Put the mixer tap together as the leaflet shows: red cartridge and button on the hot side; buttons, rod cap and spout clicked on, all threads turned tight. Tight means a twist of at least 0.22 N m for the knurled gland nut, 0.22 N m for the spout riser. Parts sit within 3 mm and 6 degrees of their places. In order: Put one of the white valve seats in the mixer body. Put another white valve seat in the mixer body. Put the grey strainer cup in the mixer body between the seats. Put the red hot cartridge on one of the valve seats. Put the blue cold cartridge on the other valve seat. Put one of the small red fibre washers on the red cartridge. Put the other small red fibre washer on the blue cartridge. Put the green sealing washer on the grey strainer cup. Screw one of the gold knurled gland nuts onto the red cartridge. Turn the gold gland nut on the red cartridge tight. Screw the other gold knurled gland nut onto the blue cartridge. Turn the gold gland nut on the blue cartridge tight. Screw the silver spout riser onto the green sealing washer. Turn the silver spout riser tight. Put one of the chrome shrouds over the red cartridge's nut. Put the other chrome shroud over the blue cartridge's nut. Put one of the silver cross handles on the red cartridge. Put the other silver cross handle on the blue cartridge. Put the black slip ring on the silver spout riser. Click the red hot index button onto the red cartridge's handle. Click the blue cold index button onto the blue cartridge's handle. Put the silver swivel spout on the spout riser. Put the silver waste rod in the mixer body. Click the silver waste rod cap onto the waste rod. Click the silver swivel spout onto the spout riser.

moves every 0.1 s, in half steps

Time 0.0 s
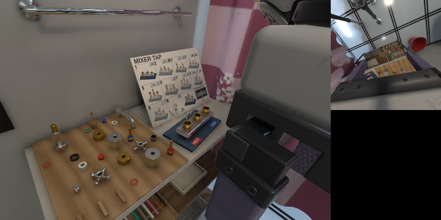C531 R521534268499600500416499446110e560495348

hold
B505501500
B516504500
B531508500
B544511500
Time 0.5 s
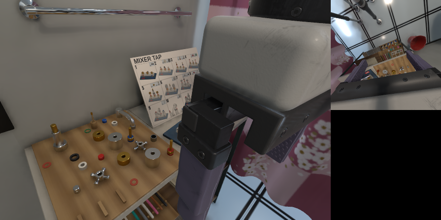C531 R514534274499600500416499446110e556495353

B553513500
B555514499
B550513499
B540510500
B526506500
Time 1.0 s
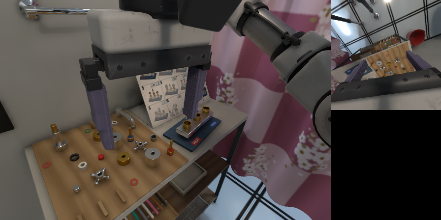C531 R494534293500600500416499446110e536495371

B511503500
hold
hold
hold
hold
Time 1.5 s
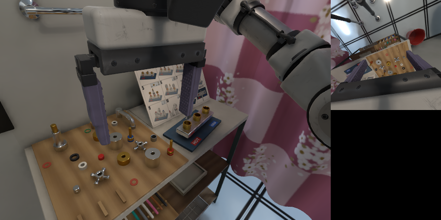C531 R494534293499600500416499446110e534495373

hold
hold
R488514510500500500460
R471532523500498500460
R455548534500496500460
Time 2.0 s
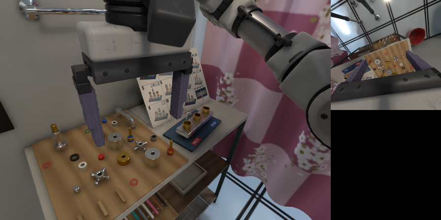C531 R490538297499600500416499445100e534497374

R445560543500494500460
R438568548500492500460
R436570549500490500460
R436570551500488500473
R436570551502488500500e495540507
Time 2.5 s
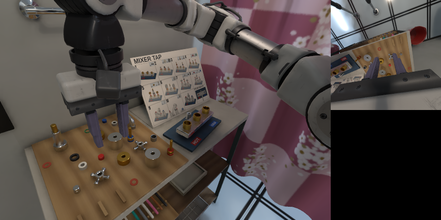C531 R475554308500600499421500439037e532511378

R434572551502488502500
R434572549500486502500
R434572551500486500500
R434572551500488500500
R434572551502488502500e481532492
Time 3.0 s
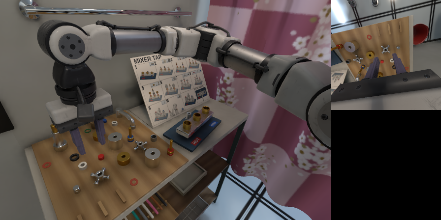C531 R456575323501600499429500430037e529523378

R436572549502488502500
R438574548500490502500
R441580544500490502500
R453582536502492500500e478540486
R465580526502494500500e480532486
